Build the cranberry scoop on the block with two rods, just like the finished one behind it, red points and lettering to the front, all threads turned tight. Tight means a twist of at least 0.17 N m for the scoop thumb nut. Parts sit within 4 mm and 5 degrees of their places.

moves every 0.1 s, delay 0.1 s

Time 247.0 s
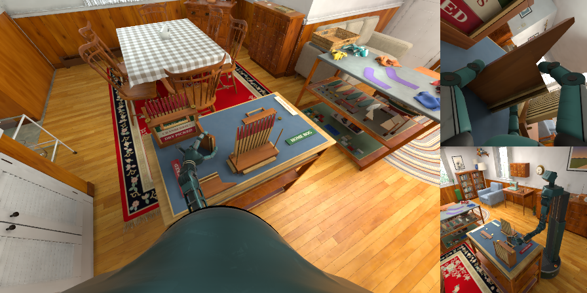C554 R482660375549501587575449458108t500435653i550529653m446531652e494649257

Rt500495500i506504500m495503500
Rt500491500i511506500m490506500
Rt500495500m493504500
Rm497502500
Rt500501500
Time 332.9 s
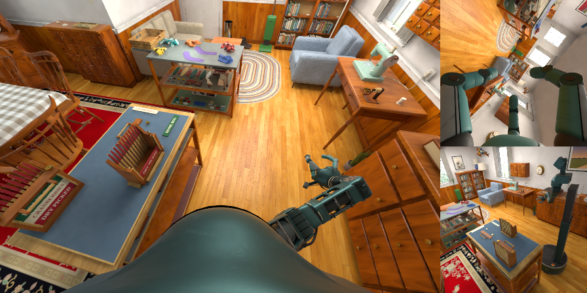C554 R613661347502533594500406533065t500460647i535520647m464521647e553628269

B500500485
R498500501 B500500492
B502500497
B505500500
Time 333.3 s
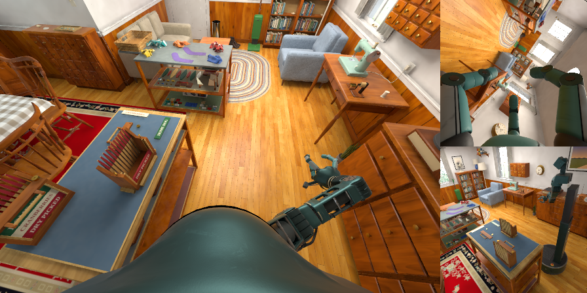C554 R613661347502533594500406533065t500460647i535520647m464521647e552628270

B511500501
B517500501
B523500500
B527500500
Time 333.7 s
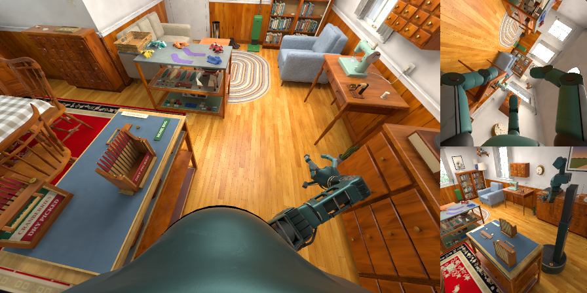C554 R613661347502533594500406533065t500460647i535520647m464521647e552628272

B533500500
B538500500
B543500500
B547500500
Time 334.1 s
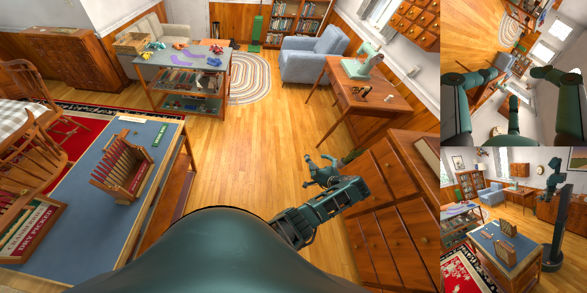C554 R613661347502533594500406533065t500460647i535520647m464521647e552628273

B552500500
B556500500
B559500500
R500500501 B562500500
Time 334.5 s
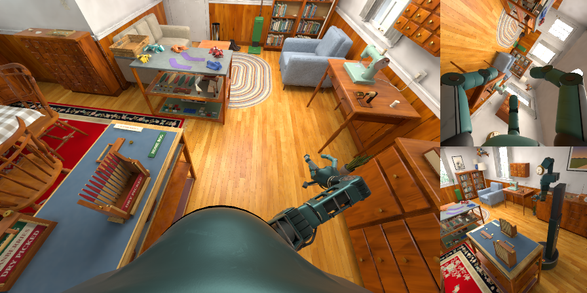C554 R613661347502533594500406533065t500460647i535520647m464521647e552628273

B566500500
B568500500
B570500501
B572500501
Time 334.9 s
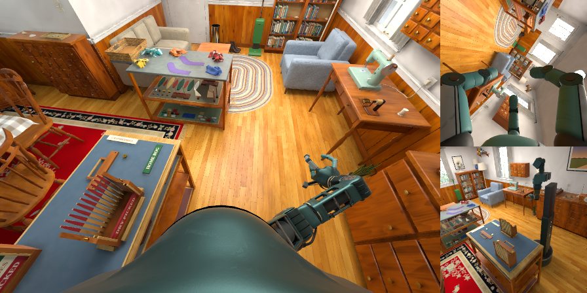C554 R613661347502533594500406533065t500460647i535520647m464521647e552628274

B573500500
B573500500
B574500500
B574500500
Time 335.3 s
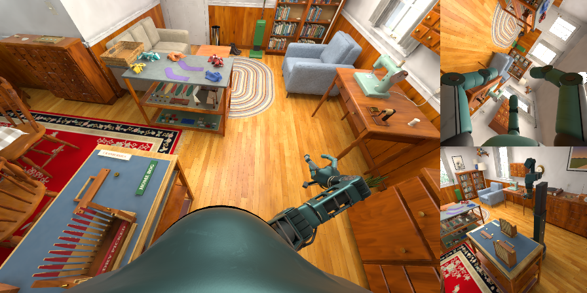C554 R613661347502533594500406533065t500460647i535520647m464521647e552628274

B574500500
B573500501
B571501501
B569501500
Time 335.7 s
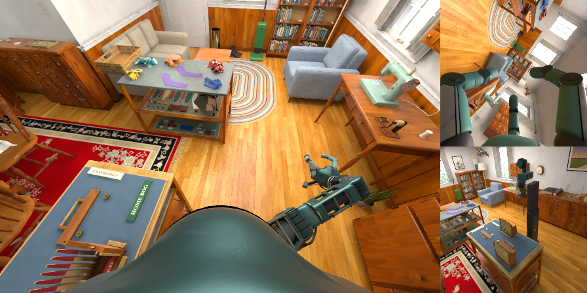C554 R613661347502533594500406533065t500460647i535520647m464521647e552628273

B567500499
B564500498
B561500499
B558500500
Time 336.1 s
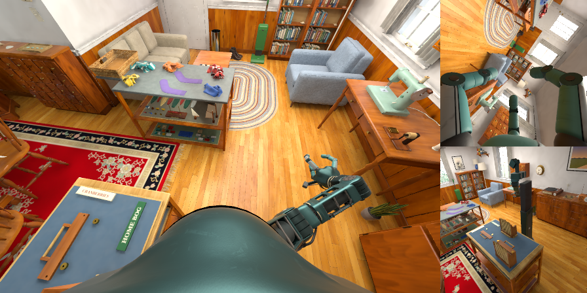C554 R613661347502533594500406533065t500460647i535520647m464521647e552628273

B554500500
B550500500
B545500500
B541500500
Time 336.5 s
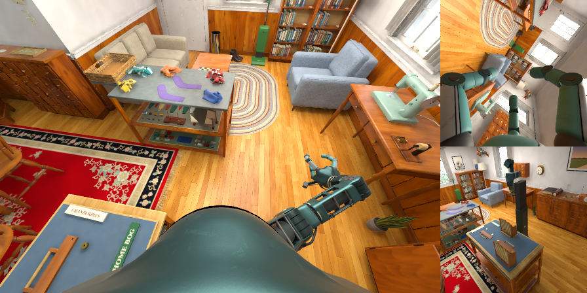C554 R613661347502533594500406533065t500460647i535520647m464521647e552628271

B536500500
B531500500
B525500500
B519500500
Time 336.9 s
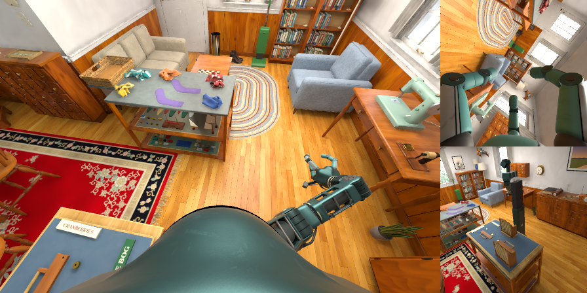C554 R613661347502533594500406533065t500460647i535520647m464521647e552628270

B514500501
B509500501
hold
B500500505
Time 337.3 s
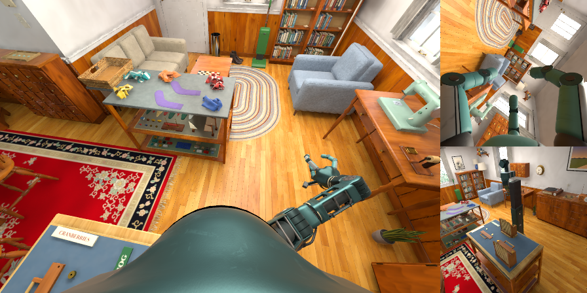C554 R613661347502533594500406533065t500460647i535520647m464521647e552628269

B500500512
B501500520
B502500527
B502500534
